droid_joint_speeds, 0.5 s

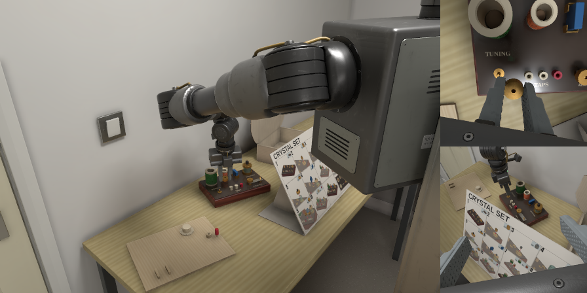R joints 53 52 -38 123 -64 5 -111, 494 -161 401, 25 80 -54, 97 -21 14, 110. L joints 68 28 -89 76 -68 -23 -52, 584 234 103, 16 -1 -99, -10 -100 0, 22. Torso joints 891. Base. Camera -420 532 709, 87 -25 -42, -29 -96 -3

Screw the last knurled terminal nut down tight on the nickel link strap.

[0.00, 0.00, 0.00, 0.00, 0.00, 0.00, 0.00, 0.00, 0.10, -0.72, -0.19, -0.88, -0.06, 0.38, -0.65, 0.85, 0.000, 0.000, 0.000, 0.000]
